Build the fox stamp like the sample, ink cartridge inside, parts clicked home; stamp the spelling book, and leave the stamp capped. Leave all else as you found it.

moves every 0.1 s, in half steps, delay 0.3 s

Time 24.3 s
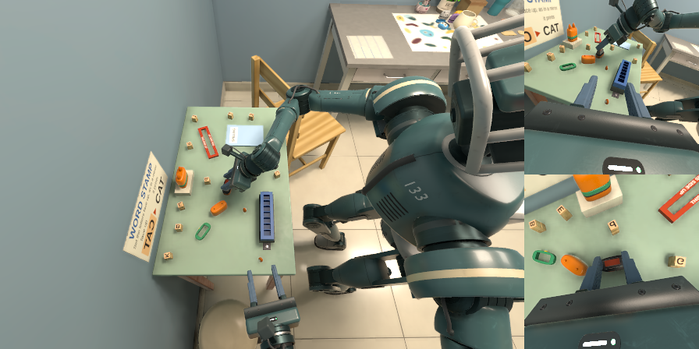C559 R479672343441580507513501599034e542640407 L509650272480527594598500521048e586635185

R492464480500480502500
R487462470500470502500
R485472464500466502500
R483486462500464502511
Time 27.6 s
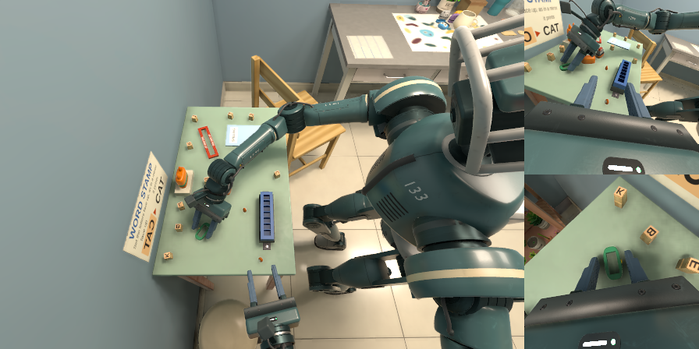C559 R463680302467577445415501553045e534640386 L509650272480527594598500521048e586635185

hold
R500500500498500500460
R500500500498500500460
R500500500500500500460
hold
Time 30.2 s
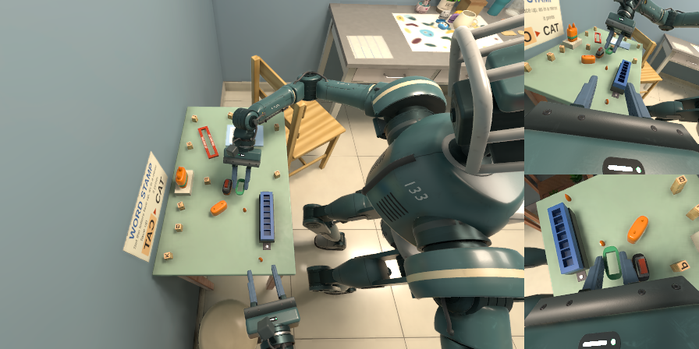C559 R493668336492577436401501513028e552638422 L509650272480527594598500521048e586635185

R496500502
R490500504502500502500
R478500508506498508500
R462500515512498516500
R454500519514500518500
R456500517512500518500
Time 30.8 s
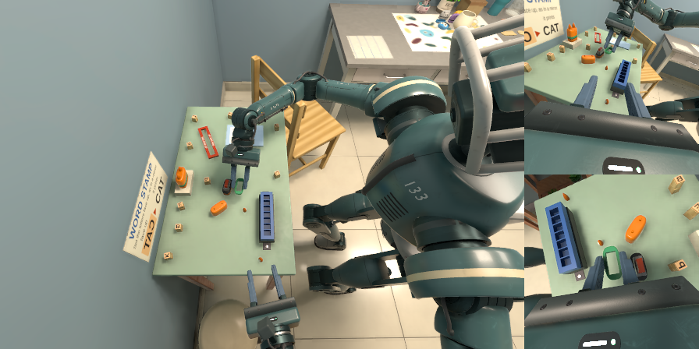C559 R492668336491577437401499513028e551637421 L509650272480527594598500521048e586635185

R468506515508498514500
R484512508
R494516502502500502500
R498518500
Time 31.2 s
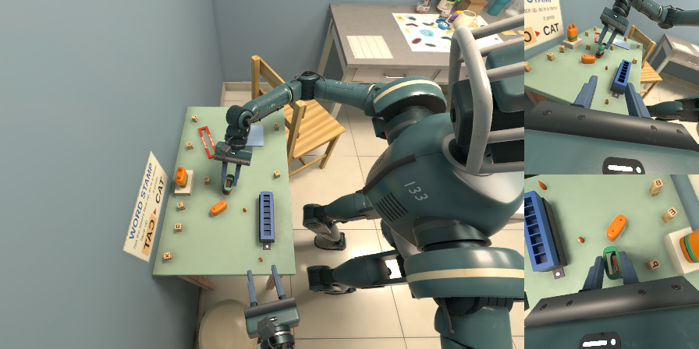C559 R483668340482581444402486511028e549635420 L509650272480527594598500521048e586635185

R500514500
R500508500
R500504502
R498504504
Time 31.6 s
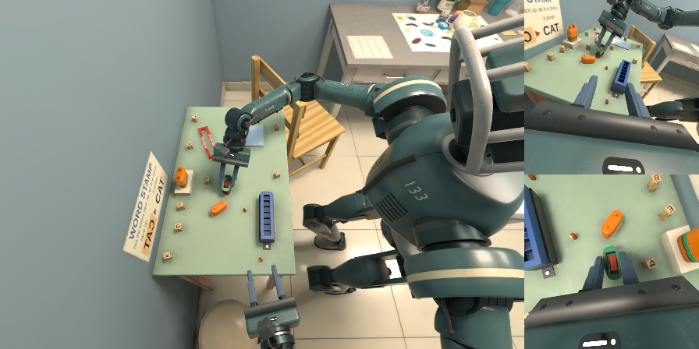C559 R481671340481581445402484511028e549636419 L509650272480527594598500521048e586635185

R496502504
R498502502498500498500
R500504500494500492500
R500506500490500484500
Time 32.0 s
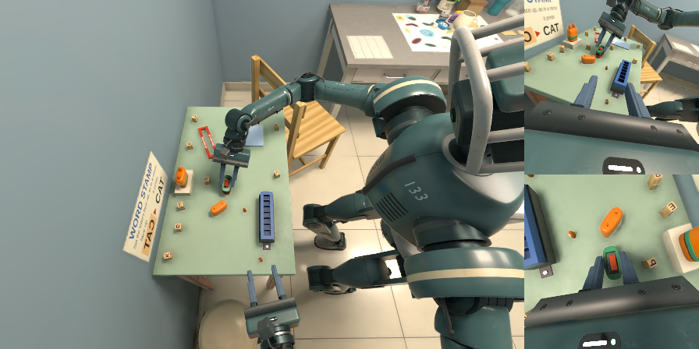C559 R481672341481581445402484511028e549637419 L509650272480527594598500521048e586635185

R500510498488500482500
R500514498488500484500
R502514500492500488500
R500512500
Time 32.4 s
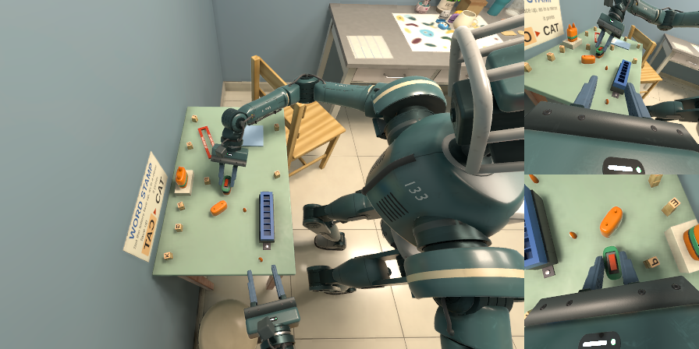C559 R481674341488579440401494511028e548638417 L509650272480527594598500521048e586635185

R500508500
hold
hold
R500504500500500500510
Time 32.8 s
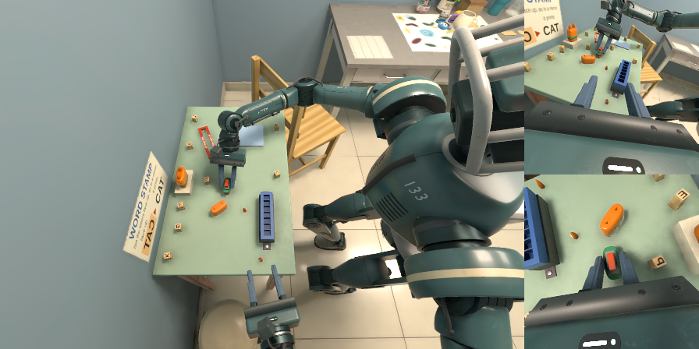C559 R481676341492577436401499511028e548640416 L509650272480527594598500521048e586635185

hold
hold
hold
R500494500
R500484500
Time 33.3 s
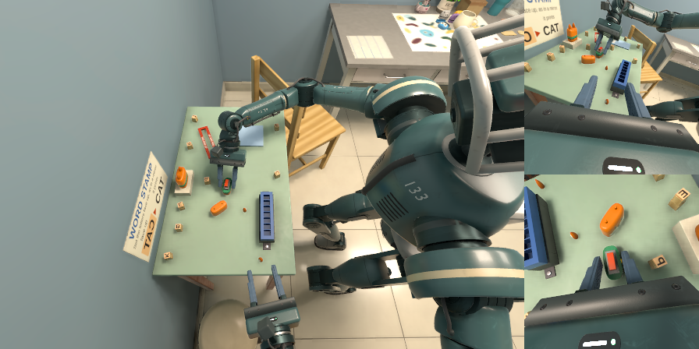C559 R481676341492577436401500511038e548640416 L509650272480527594598500521048e586635185

R504472494
R512462480
R523458457
R535462433502500500500
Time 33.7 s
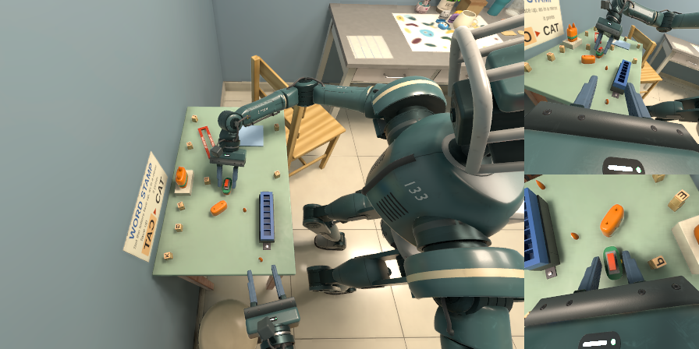C559 R481674341492577436401499511038e548639417 L509650272480527594598500521048e586635185

R546470417502500498492
R550476411
R552486409502498500500
R550494409
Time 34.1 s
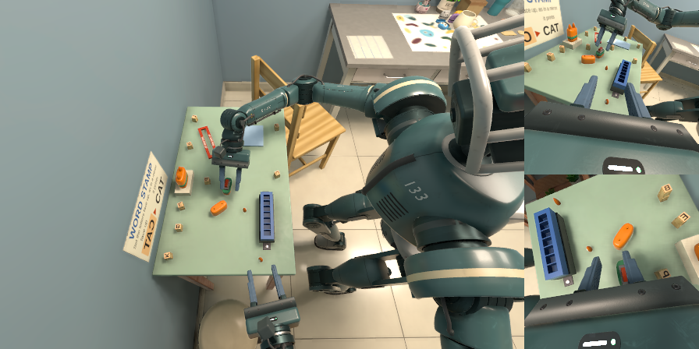C559 R486667332492577437401499511038e546637415 L509650272480527594598500521048e586635185

R550498409502498500500
R550500409
R550506413502498498500
R546514421
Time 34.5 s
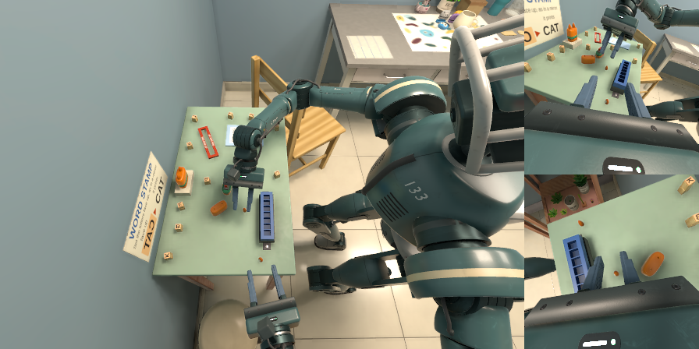C559 R498664311493579439401500511030e540636406 L509650272480527594598500521048e586635185

R537520439
R523526459
R512524480500500500500
R504518492
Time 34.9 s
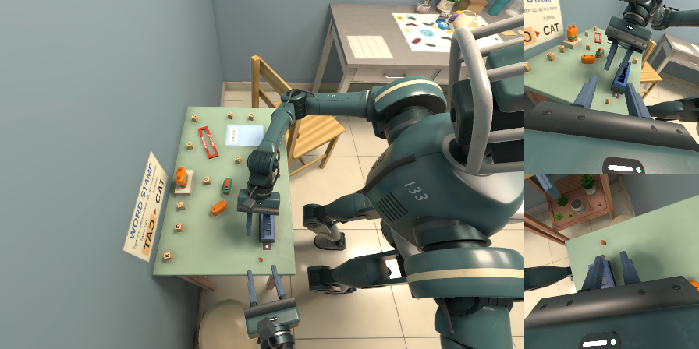C559 R508666293494580440400500510030e536638395 L509650272480527594598500521048e586635185

R500508498
hold
hold
R500506496
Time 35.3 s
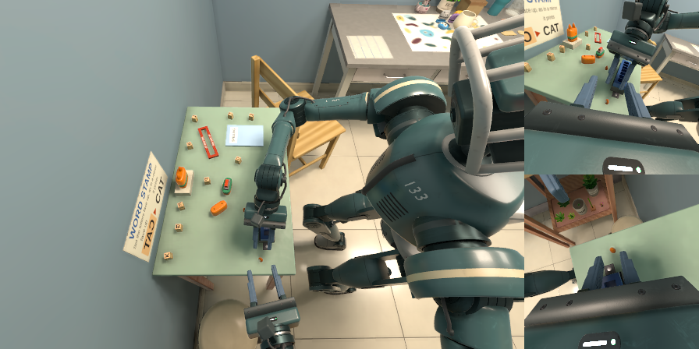C559 R511670289494580440400500510030e536640393 L509650272480527594598500521048e586635185

R500512490
R498526480
R497536470500498500500
R497538470
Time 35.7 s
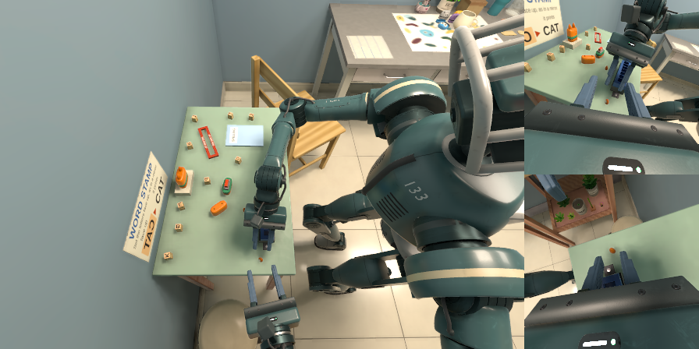C559 R510671288494580440400501510030e536641392 L509650272480527594598500521048e586635185

R497532476
R498522488500500502500
R500512496
hold
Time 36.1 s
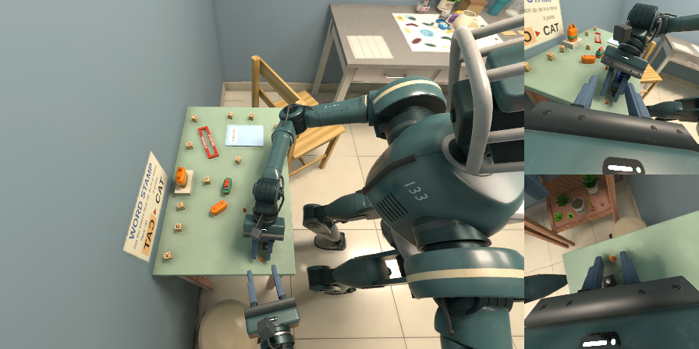C559 R510678283495580440400501509030e536643387 L509650272480527594598500521048e586635185

hold
hold
R500500500500500500470
hold
hold
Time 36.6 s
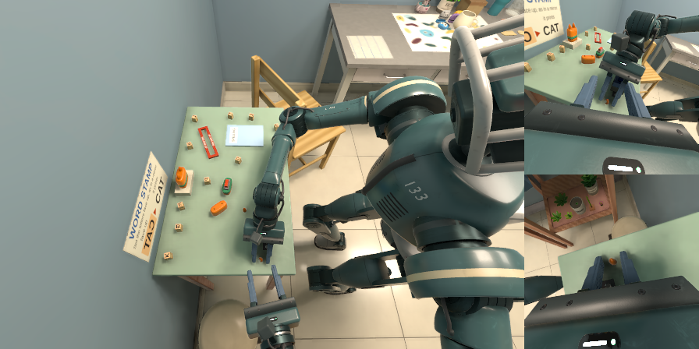C559 R510680282495580440400500509030e536644386 L509650272480527594598500521048e586635185

hold
hold
hold
R498496502500502500500
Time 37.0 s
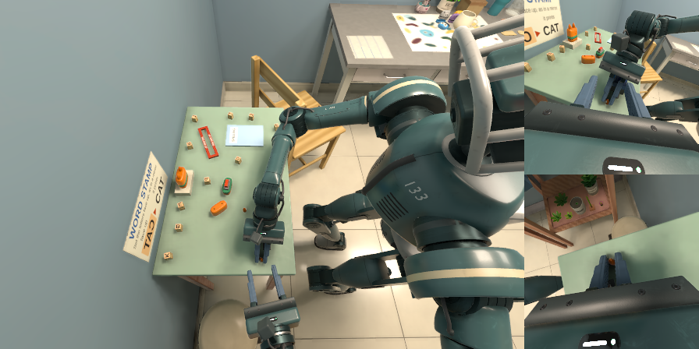C559 R510680282495580440400500509012e536644386 L509650272480527594598500521048e586635185

R496492504500506500500
R490484510500512500500
R484478516500522500500
R480476522500532500500
R479476524500536500500e498486518
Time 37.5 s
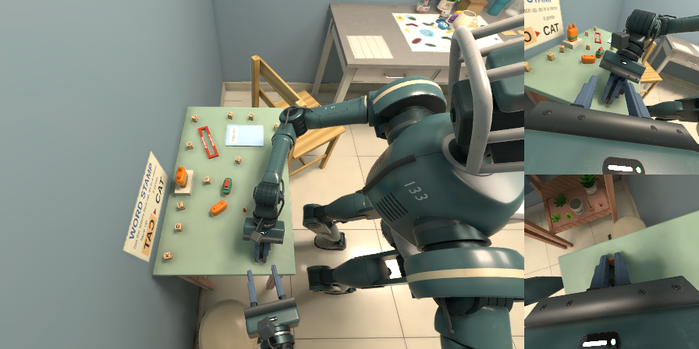C559 R509679282493580440401500512012e536644387 L509650272480527594598500521048e586635185

R477476527500538500500
R477480529500538500500
R479484528500538500500
R477486529500538500500
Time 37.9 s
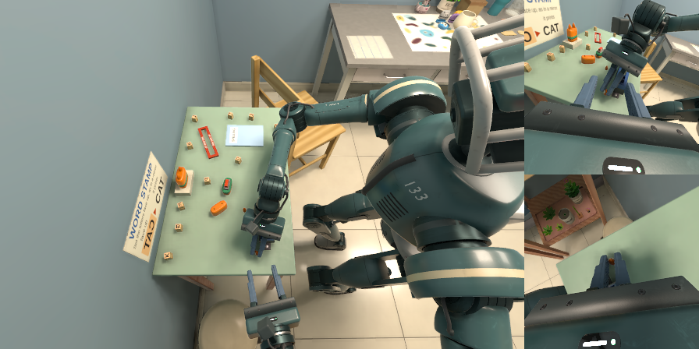C559 R505674287479580443406500535012e536641390 L509650272480527594598500521048e586635185

R477490529500536500500
R479494528500536500500
R479498528500538500500
R479498528500538500500
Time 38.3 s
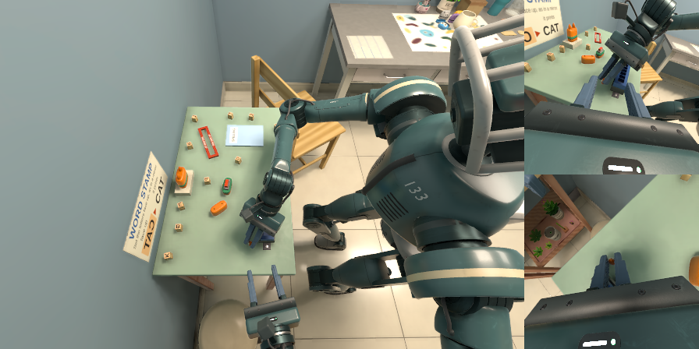C559 R500670293464580451420500560012e536641392 L509650272480527594598500521048e586635185

R479498528500538500500
R479500530500538500500
R479500530500538500500
R481500530500536500500
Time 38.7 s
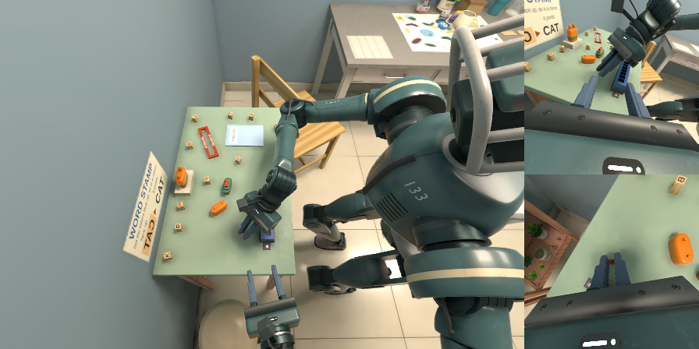C559 R495670300452580463439500579012e537642392 L509650272480527594598500521048e586635185

R481500530500536500500
R481500530500538500500
R481500530500538500500
R483502530502538500500e494492488
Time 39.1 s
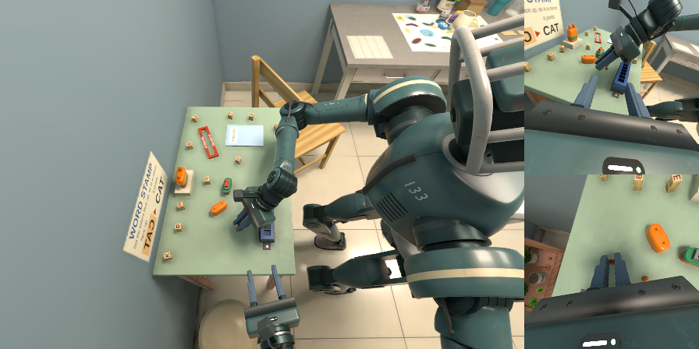C559 R491670306444580478463501593012e537643390 L509650272480527594598500521048e586635185

R483502532502536500500e488476492
R483500532500536500500e486468494
R483498528500534500500e486466494
R485498524500530500500e488470492
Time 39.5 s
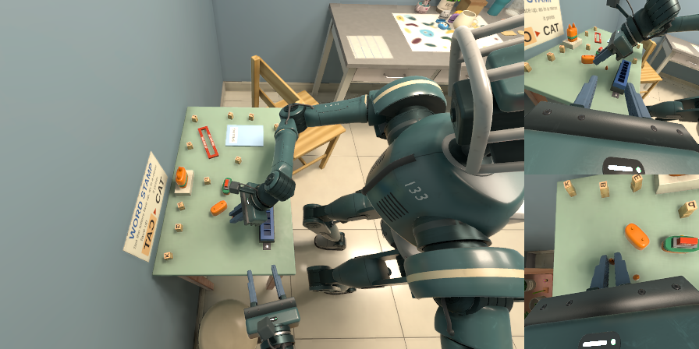C559 R487670313440580494491500600012e535641387 L509650272480527594598500521048e586635185

R490500518500522500500e490474494
R494500512500514500500e494480498
R498498506500506500500e496486500
hold
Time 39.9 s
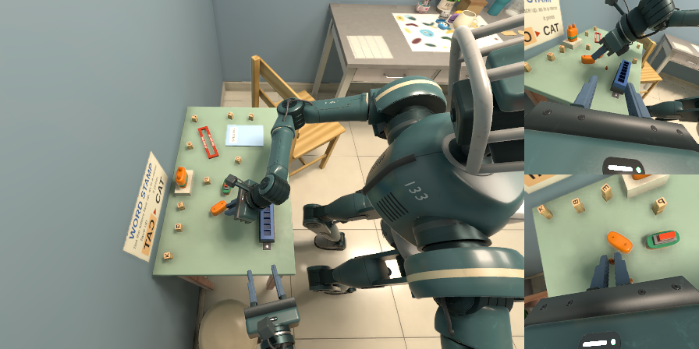C559 R483670319440580509515500599012e533635386 L509650272480527594598500521048e586635185

R500500500
hold
hold
R494500506
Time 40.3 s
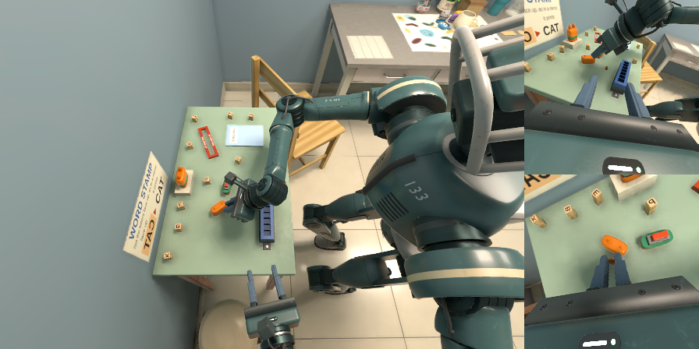C559 R483670320441580511519500598012e532633386 L509650272480527594598500521048e586635185

R488500512
R478500522500502498500
R473502529
R478504522
R488508514
R496512504
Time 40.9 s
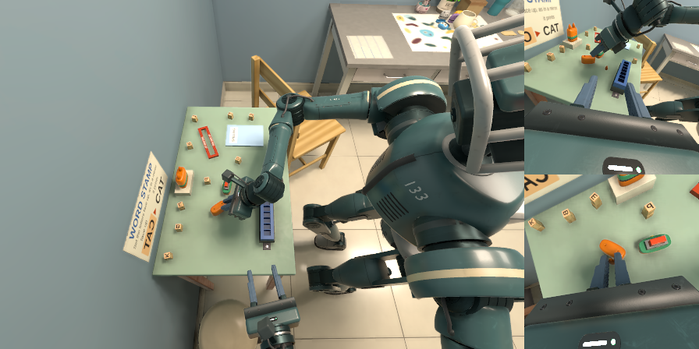C559 R479670323442580512520500598012e533632389 L509650272480527594598500521048e586635185

R500514502
R500512500
R500508500
hold
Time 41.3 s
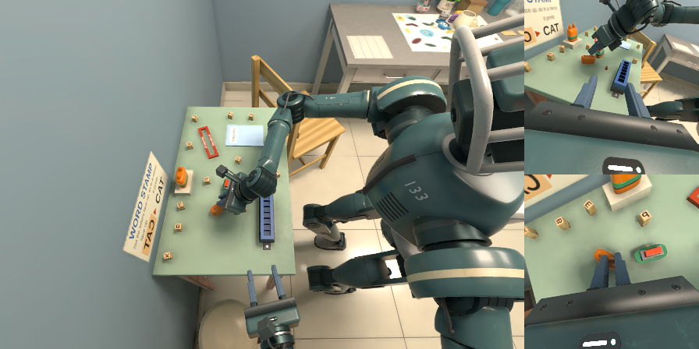C559 R477672326442580512520500598012e533633390 L509650272480527594598500521048e586635185

R500502500
hold
hold
R500510500500502498500
R500516502500502496500
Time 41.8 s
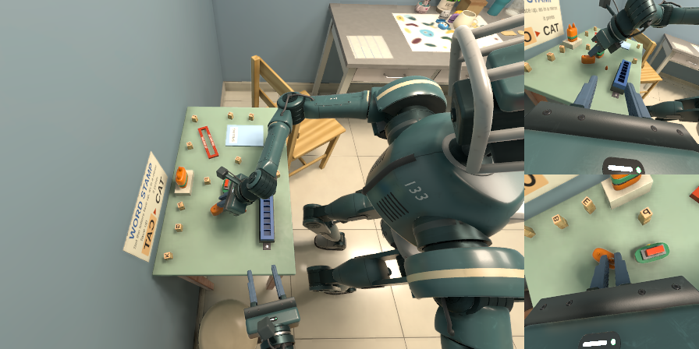C559 R477673326441580512520500598012e533634390 L509650272480527594598500521048e586635185

R500524502
R502530504500500494500
R502534504
R500534504500500492500
R500536504
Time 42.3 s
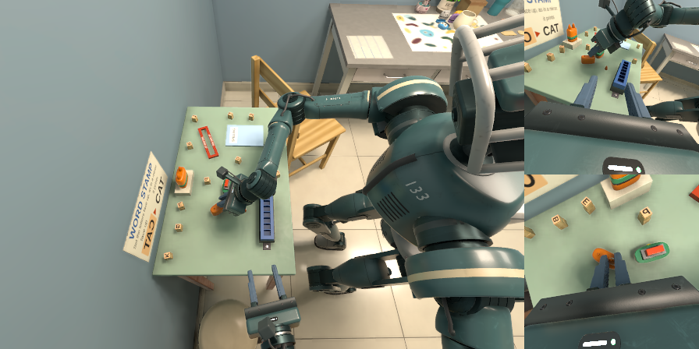C559 R477673326442580512521500598012e533634390 L509650272480527594598500521048e586635185

hold
R500536504502500492500
hold
R500532504
R500518502500500496500
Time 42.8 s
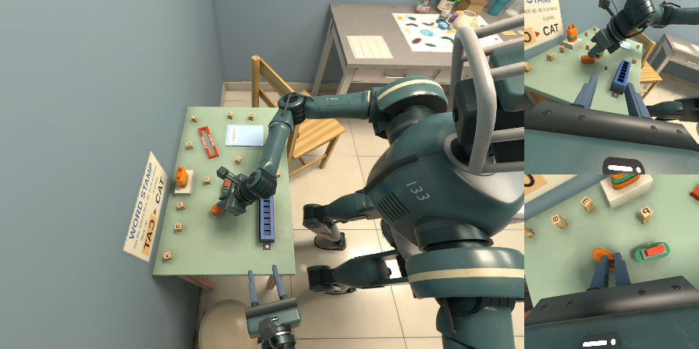C559 R477673326442580512521501598012e533634390 L509650272480527594598500521048e586635185

R500504500500500500510
R500500500
hold
hold
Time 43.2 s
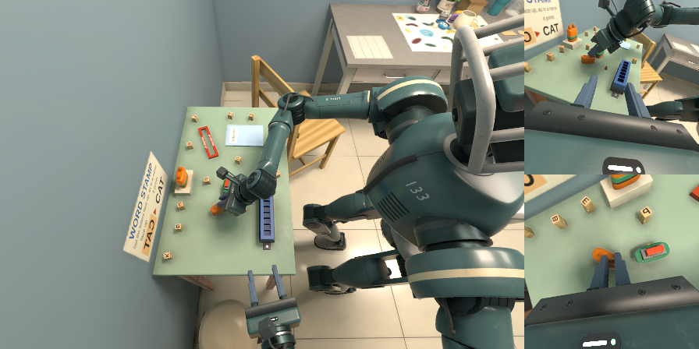C559 R477673326442580512521500598012e533634390 L509650272480527594598500521048e586635185

R502498498
R510496496500500498500
R526492493498504496508
R558488487498508492500e498496496
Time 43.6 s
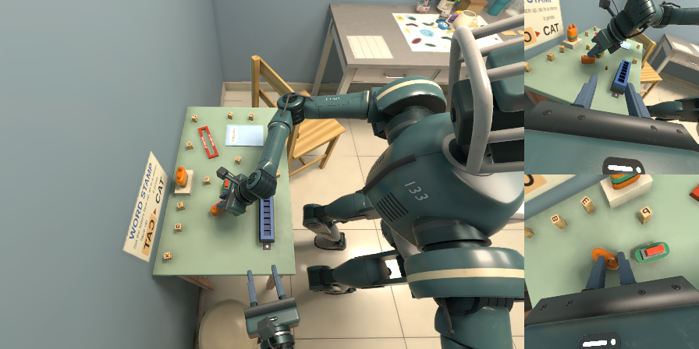C559 R477674326442580512521500598022e533634390 L509650272480527594598500521048e586635185

R588488480496512486500e492478492
R596490478496512484500e488464490
R586494482496512486500e488462488
R558500489498508490500e492472490
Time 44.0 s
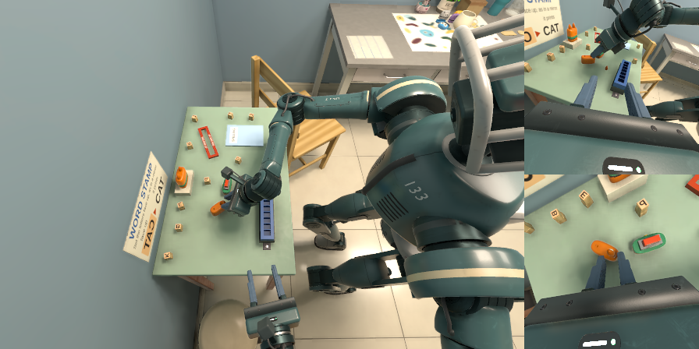C559 R486672324446583513524501597022e532632389 L509650272480527594598500521048e586635185

R530502493500504494500e496484496
R512502498e498492496
Re498494496
hold
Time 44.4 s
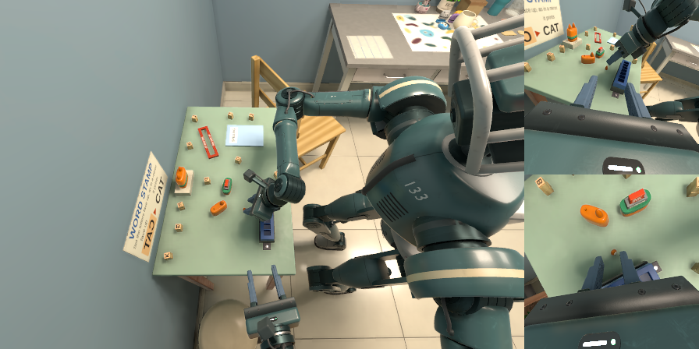C559 R501671321454588515531500595030e531626387 L509650272480527594598500520048e586635185

hold
R496504502
R490512504
R480526508
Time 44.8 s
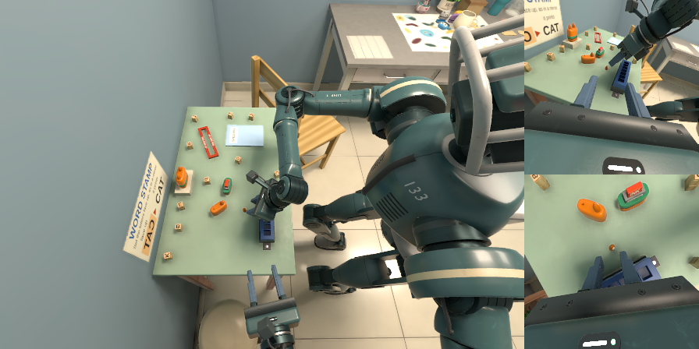C559 R502671320455588515531500595030e530625387 L509650272480527594598500521048e586635185

R472538511500498500500
R474540511500496500500
R478534508
R488522504
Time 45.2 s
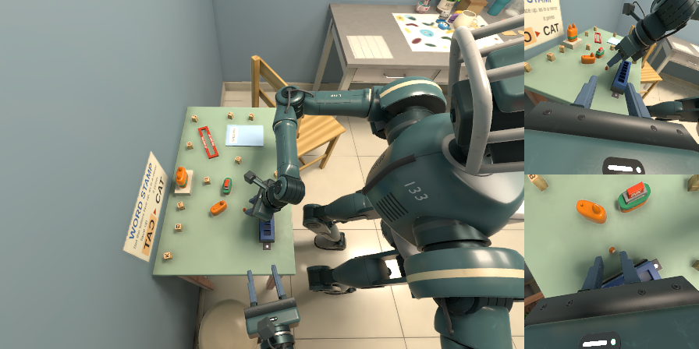C559 R499675322455588515531500595030e531627388 L509650272480527594598500521048e586635185

R496510502
hold
R500502500
hold
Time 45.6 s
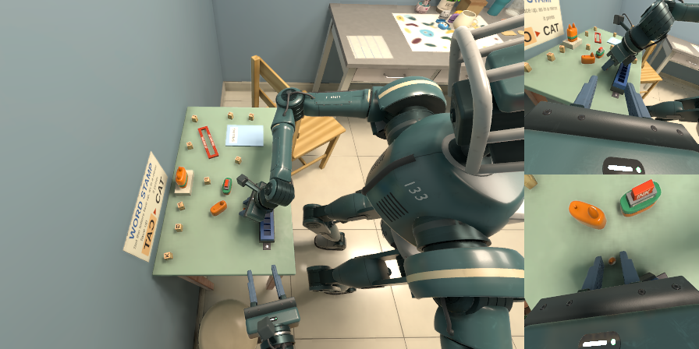C559 R495680323455588514530500595030e532629389 L509650272480527594598500521048e586635185

R500500500
R500498500500500500470
hold
hold
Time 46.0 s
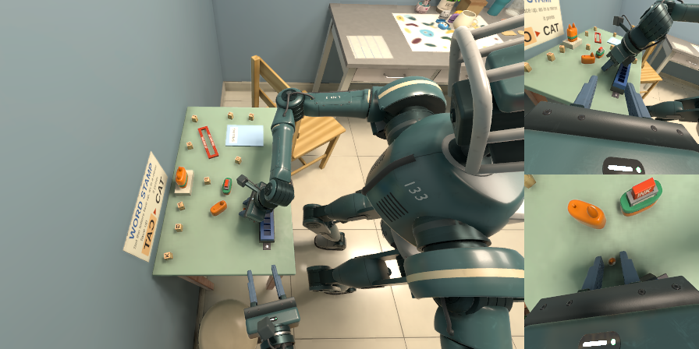C559 R495681323455588514530500595030e532629389 L509650272480527594598500521048e586635185

hold
hold
hold
hold
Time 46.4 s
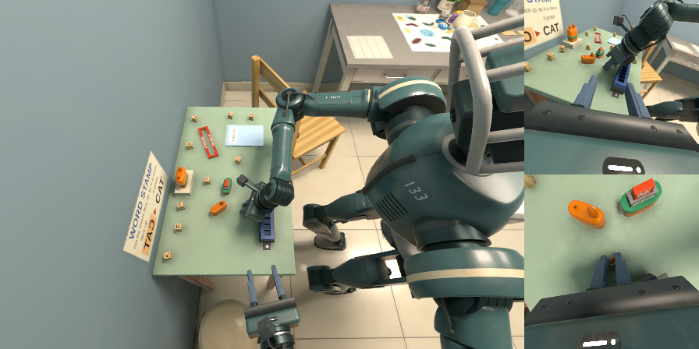C559 R495681323455588514530500595012e532629389 L509650272480527594598500521048e586635185

R500496500500496500500
R498490498500490500500
R496480496500480500500
R494476494500472500500
R492474494498466500500
R490476494498462500500
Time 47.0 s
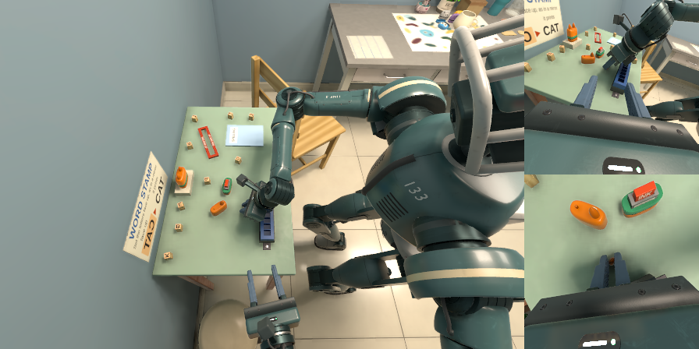C559 R495679323454588512525500597012e532628391 L509650272480527594598500521048e586635185

R492480494500462500500
R492482492500462500500
R492486492500462500500
R492490492500462500500
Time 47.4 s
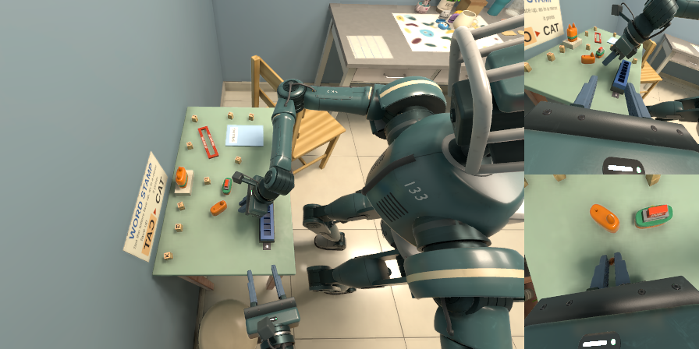C559 R493674321452588499499501600012e533624396 L509650272480527594598500521048e586635185

R494494494500462500500
R494494494498462500500
R494498494498462500500
R494500494500462500500
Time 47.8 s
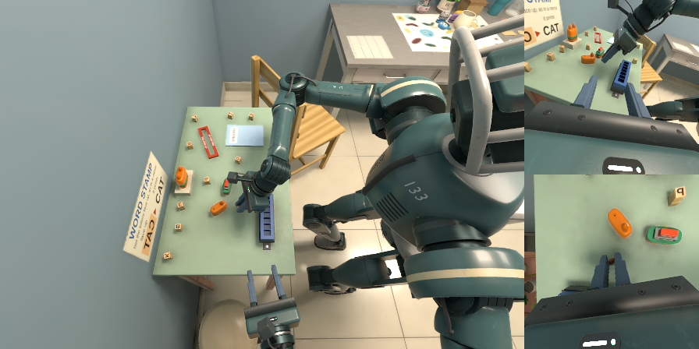C559 R492671320455588486471500596012e534623401 L509650272480527594598500521048e586635185

R496502494500462500500
R496500494500462500500
R496500496500462500500
R496500494500462500500
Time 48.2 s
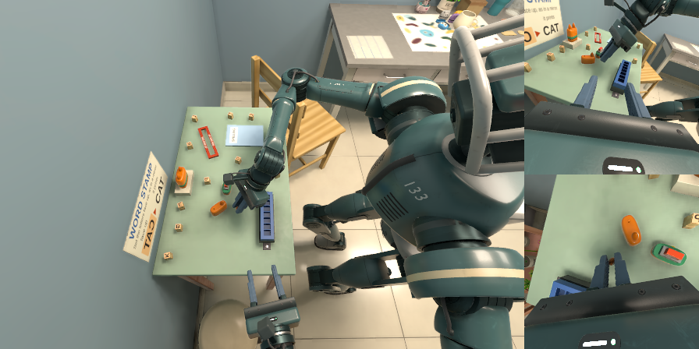C559 R491671319460588474448501586012e536622404 L509650272480527594598500521048e586635185

R496500494500462502500
R496500494500462502500
R496502496500462500500
R496502496500460500500
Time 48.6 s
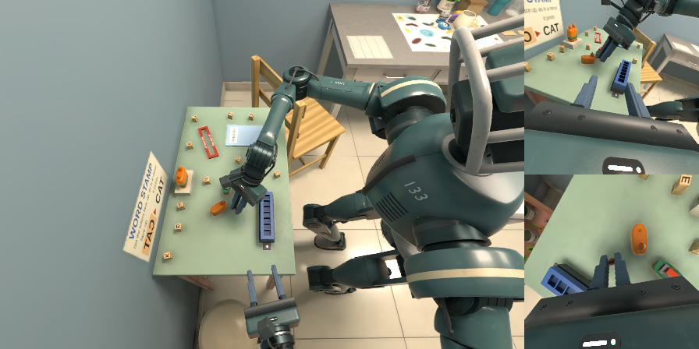C559 R490671317468588464426501568012e537622406 L509650272480527594598500521048e586635185

R496500496500460500500
R498500496500462500500
R498500496500462500500
R498502498502462500500
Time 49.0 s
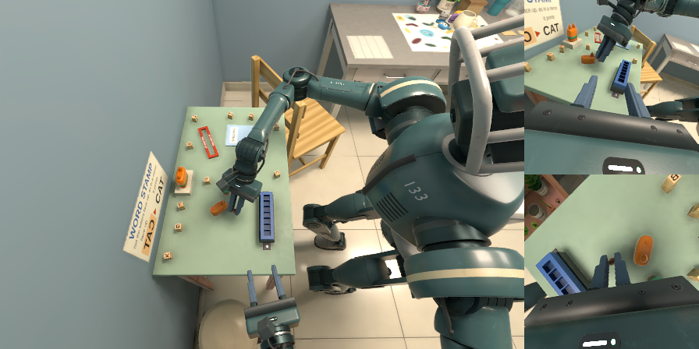C559 R489671316481587455409501540012e536623406 L509650272480527594598500521048e586635185

R496500498502466500500
R498500498500472500500
R500500498500482500500
R500502498500490500500
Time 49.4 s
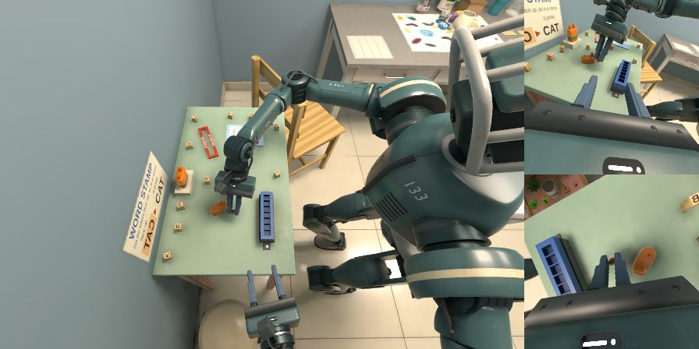C559 R488671315494588452401501514012e535624402 L509650272480527594598500521048e586635185

hold
hold
hold
R492500504
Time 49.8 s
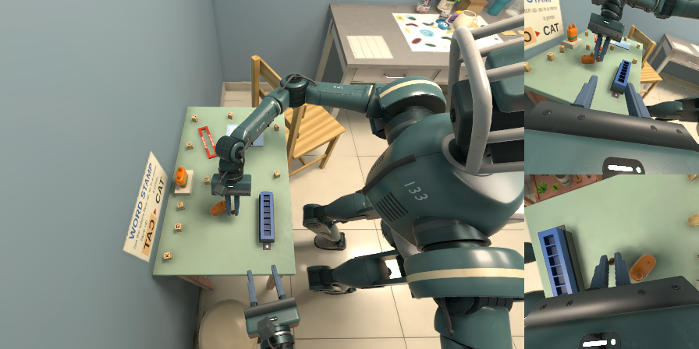C559 R488671315500587451400501502012e534625401 L509650272480527594598500521048e586635185

R482500506
R462500511500500502500
R444500515500502502500
R440500515500502502500
R448500513
